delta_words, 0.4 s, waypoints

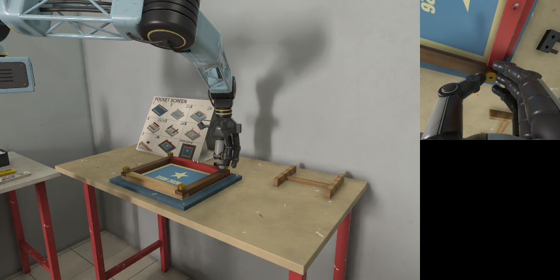R 46 363 1077, 1 100 2, 42 -2 91, 20, tips 0 -20 176, 30 14 177, 0 23 179, -30 16 177. Camera 433, -1 25 97, 100 2 0

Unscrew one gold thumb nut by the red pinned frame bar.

R up 1 away 1 cw 13 open 11t500492498i500511500m500504498r500509500
